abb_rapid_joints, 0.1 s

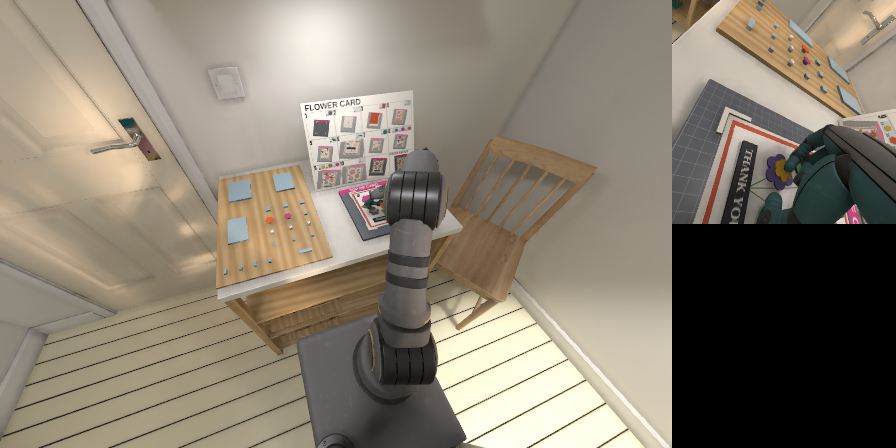R joints 17 33 -23 87 47 73 -116, 471 -167 22, -4 -8 -100, 48 87 -8, 15, tips 14 20 91, 14 59 91, 6 36 63. Torso joints 431. Base. Head -18 50. Camera 13 135 579, 61 -20 -77, -31 -95 0
MoveAbsJ [16.8,33.3,-22.6,87.3,46.6,73.3,-116.3], vmax, fine, tool0;
g_MoveTo 14.8;
Set_thumb [14.2,20.0,90.8];
Set_index [14.2,58.6,90.6];
Set_middle [5.6,36.3,62.5];
Set_torso [430.7];
Set_base [0.0,0.0,0.0];
Set_head [-17.9,50.0];

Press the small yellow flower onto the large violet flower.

MoveAbsJ [16.9,33.7,-22.6,87.4,46.5,72.9,-116.6], vmax, fine, tool0;
g_MoveTo 15.1;
Set_thumb [14.3,20.4,90.9];
Set_index [13.9,58.7,91.6];
Set_middle [5.6,36.4,62.7];
Set_head [-17.8,50.0];
